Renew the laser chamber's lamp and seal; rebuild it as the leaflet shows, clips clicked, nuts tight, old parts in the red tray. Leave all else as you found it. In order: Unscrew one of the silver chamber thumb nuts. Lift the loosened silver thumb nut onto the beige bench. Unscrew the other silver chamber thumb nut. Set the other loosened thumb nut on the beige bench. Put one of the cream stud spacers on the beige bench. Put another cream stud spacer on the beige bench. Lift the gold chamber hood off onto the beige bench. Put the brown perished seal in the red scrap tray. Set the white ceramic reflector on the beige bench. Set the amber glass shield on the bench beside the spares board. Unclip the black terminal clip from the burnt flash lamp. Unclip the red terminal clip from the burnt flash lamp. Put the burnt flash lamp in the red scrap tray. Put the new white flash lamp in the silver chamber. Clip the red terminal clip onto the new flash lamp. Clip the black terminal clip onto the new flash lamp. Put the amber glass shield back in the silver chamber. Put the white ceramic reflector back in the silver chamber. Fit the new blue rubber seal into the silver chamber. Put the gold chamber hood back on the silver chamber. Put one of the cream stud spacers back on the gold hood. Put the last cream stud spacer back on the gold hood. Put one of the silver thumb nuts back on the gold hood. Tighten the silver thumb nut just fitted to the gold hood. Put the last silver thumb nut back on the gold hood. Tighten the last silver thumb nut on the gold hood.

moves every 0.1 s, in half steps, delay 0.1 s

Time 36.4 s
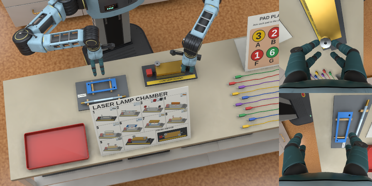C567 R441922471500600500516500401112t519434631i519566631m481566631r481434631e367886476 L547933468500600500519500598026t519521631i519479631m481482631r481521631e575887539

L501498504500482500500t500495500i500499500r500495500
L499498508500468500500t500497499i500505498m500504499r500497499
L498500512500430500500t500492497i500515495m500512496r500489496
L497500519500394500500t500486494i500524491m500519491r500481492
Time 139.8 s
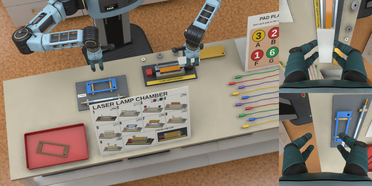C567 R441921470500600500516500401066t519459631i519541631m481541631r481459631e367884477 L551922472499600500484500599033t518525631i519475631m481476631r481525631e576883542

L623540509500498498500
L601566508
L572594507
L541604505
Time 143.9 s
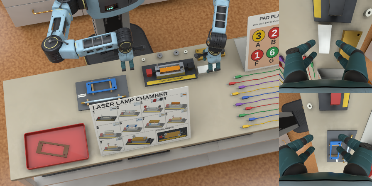C567 R478924470499600501516501401051t519467618i519535620m481535620r481465620e400881465 L576937475500600500479501598049t518533631i519467631m481468631r481533631e581890551

R647510505t500508494i500491491m500492491r500509491 L559428588500466500500
R647510505t500504497i500492495m500492495r500508495 L560438594502466500500
R646510503t500504498i500494497m500494497r500506497 L552450583502470502500
R642512501i500498499m500498499r500502499 L539462565502476502500
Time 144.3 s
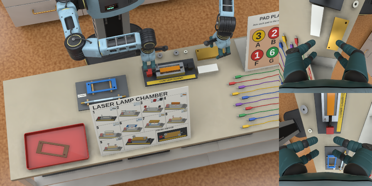C567 R505926470498600501516501401029t519477609i519522609m481522609r481478609e430880468 L586924490500600499459501591049t518533631i519467631m481468631r481533631e584886565

R628516502t500506497i500493496m500493496r500507496 L522476539502484500500
R606522503t500510494i500486491m500486491r500514491 L509488519502492500500
R571524503t500500501i500500501m500500501r500499501
R541524502
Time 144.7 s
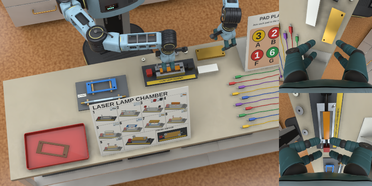C567 R523928470499600501516501401014t519484607i519514604m481514604r481487604e446881477 L589922495500600500453500588049t518533631i519467631m481468631r481533631e585886569

R518518499i500508505
R506514499t500498501m500504502
hold
L498498502
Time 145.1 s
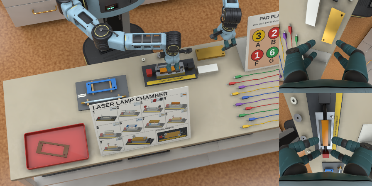C567 R527932470500600500516500401025t519480609i519521609m481520609r481479609e451883480 L589922495500600500453500588049t518533631i519467631m481468631r481533631e585886569

hold
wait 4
R494498503
hold
R494500501
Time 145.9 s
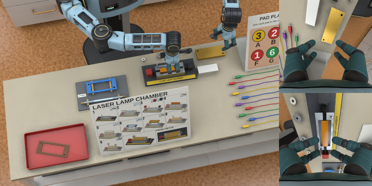C567 R527932470500600500516500401026t519479609i519521609m481521609r481479609e451883480 L589922495500600500453500588049t518533631i519467631m481468631r481533631e585886569

hold
R496500501
hold
hold
R496516503
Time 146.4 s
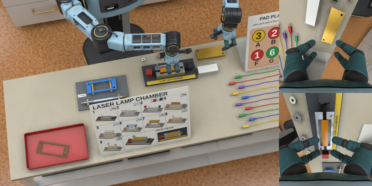C567 R527932470500600500516500401026t519479609i519521609m481521609r481479609e450884480 L589922495500600500453500588049t518533631i519467631m481468631r481533631e585886569

R494536503
R494560503
R494570501
R496562501
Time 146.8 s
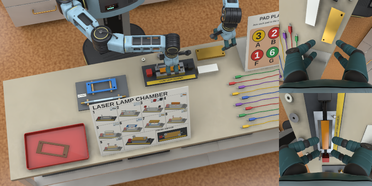C567 R526938470500600500516500401026t519479609i519521609m481521609r481479609e450886479 L589922495500600500453500588049t518533631i519467631m481468631r481533631e585886569

R496546501
R498528502
R496516503
hold
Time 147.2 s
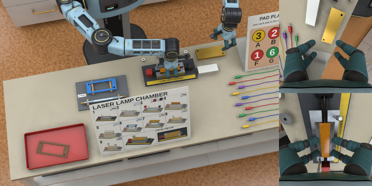C567 R526946470500600500516500401026t519479609i519521609m481521609r481479609e450890478 L589922495500600500453500588049t518533631i519467631m481468631r481533631e585886569

hold
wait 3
Rt500505500i500495500m500495500r500505500
hold
Rt500505500i500495500m500495500r500505500
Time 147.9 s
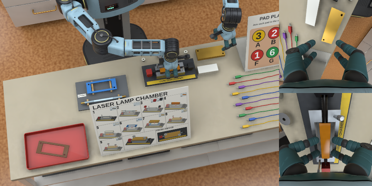C567 R526947470500600500516500401024t519480609i519520609m481520609r481480609e449890478 L589922495500600500453500588049t518533631i519467631m481468631r481533631e585886569

Rt500505500i500495500m500495500r500505500
Rt500501500i500499500m500499500r500501500
Rt500501498i500497498m500497498r500503498
Rt500501498i500497497m500497497
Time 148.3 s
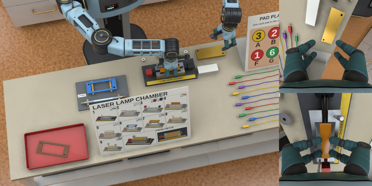C567 R526946470500600500516500401014t519486609i519515609m481515609r481485609e449890478 L589922495500600500453500588049t518533631i519467631m481468631r481533631e585886569

Rt500503499i500496498m500496498r500504498
Ri500496498
R498500500t500503499m500496498r500504498
Ri500495497m500495497
Rt500504498i500494497m500494497r500505497
R498490500i500493496m500494496
R498472500t500504497m500493496r500506496
R498442500
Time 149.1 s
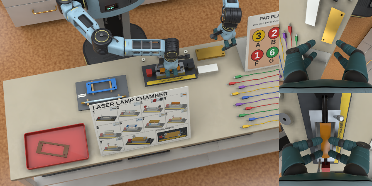C567 R526946470500600500516500401011t519486609i519514608m481514608r481486608e449890478 L589922495500600500453500588049t518533631i519467631m481468631r481533631e585886569

R496410501500500500500
R486398504
R471408507
R443432513
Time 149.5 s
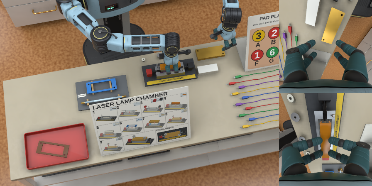C567 R526933470500600500516500401011t519486608i519514609m481514608r481486608e449885479 L589922495500600500453500588049t518533631i519467631m481468631r481533631e585886569

R408460519
R379480526
R361494530
R357502531
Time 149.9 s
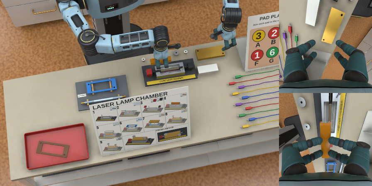C567 R511926473501600499516499401011t519486608i519514608m481514608r481486608e437880472 L589922495500600500453500588049t518533631i519467631m481468631r481533631e585886569

R355506533502498502500
R361516530
R367530530
R386558524
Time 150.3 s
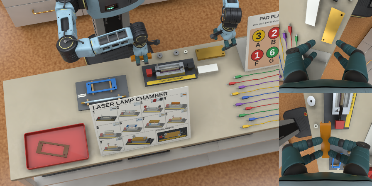C567 R489927478502600499517499401011t519486608i519514608m481514608r481486608e416881465 L589922495500600500453500588049t518533631i519467631m481468631r481533631e585886569

R416588520e424540496
R448606515e457542499
R473604508
R486586504
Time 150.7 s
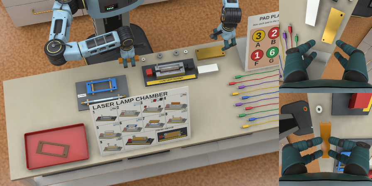C567 R476941481501600500517500401011t519486608i519514608m481514608r481486608e401887464 L589922495500600500453500588049t518533631i519467631m481468631r481533631e585886569

R494560503
R496538503
R496522503
R498510502
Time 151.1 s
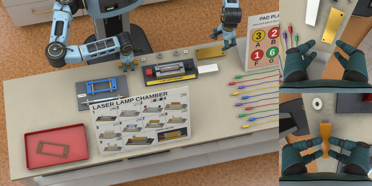C567 R475951481500600500517500401011t519486608i519514609m481514608r481486608e400892463 L589922495500600500453500588049t518533631i519467631m481468631r481533631e585887569

hold
Rt500505497i500492495m500493495
R498500500
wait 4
R498500500
hold
hold
Rt500502498i500496497m500496497r500503498 L482504491500504500500t500495500i500505500m500504500r500495500
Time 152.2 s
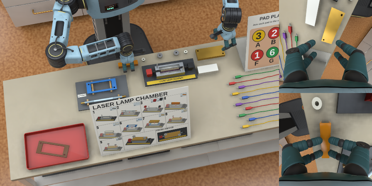C567 R475952481500600500517500401011t519486608i519514609m481514608r481486608e400893463 L589922495500600500453500588049t518533631i519467631m481468631r481533631e585887569

Rt500501500i500501500m500500501r500501500 L462510480500510500500
R498496500t500498500i500502500m500502500r500498500 L431520462500518500500t500499500i500501500m500501500r500499500
R498490500t500495500i500505500m500505500r500495500 L407526448500524500500t500492498i500513497m500513497r500487497
R498476500t500493500i500506500m500507500r500494500 L391532437500526500500t500499500i500502500m500501500r500499500e488496435
